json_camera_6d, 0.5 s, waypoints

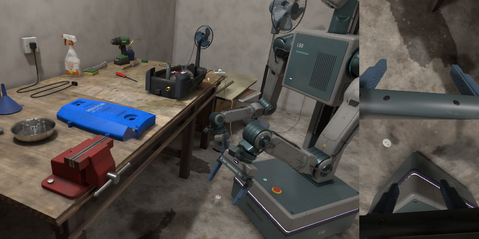R 268 188 1516, 27 93 26, 39 -36 85, 70. L 142 228 840, -48 85 20, -57 -48 67, 110. Camera 1087, 8 -91 -41
{"right": {"position": [0.268, 0.188, 1.516], "rotation": [-0.881, 0.129, 0.455, 0.387, -0.357, 0.850], "gripper": 0.070}, "left": {"position": [0.142, 0.228, 0.840], "rotation": [-0.669, -0.203, -0.715, -0.570, -0.478, 0.668], "gripper": 0.110}}

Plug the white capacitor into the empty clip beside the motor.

{"right": {"position": [0.262, 0.268, 1.553], "rotation": [-0.881, 0.128, 0.455, 0.387, -0.357, 0.850], "gripper": 0.070}, "left": {"position": [0.135, 0.308, 0.877], "rotation": [-0.668, -0.204, -0.716, -0.570, -0.479, 0.668], "gripper": 0.110}}
